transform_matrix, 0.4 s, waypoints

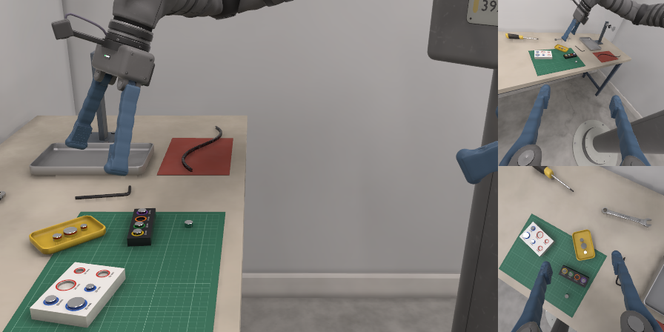R 608 -371 128, 39 -2 -92, -6 -100 0, 124. L 397 109 223, 14 -85 -51, -97 -21 9, 124. Camera 947 347 409, -62 -69 -37, -75 67 0
right matrix: 0.919 -0.059 0.391 0.608 -0.055 -0.998 -0.021 -0.371 0.391 -0.002 -0.920 0.128; gripper: 0.124
left matrix: 0.185 -0.973 0.137 0.397 -0.483 -0.211 -0.850 0.109 0.856 0.091 -0.509 0.223; gripper: 0.124

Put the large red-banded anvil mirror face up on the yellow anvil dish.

done
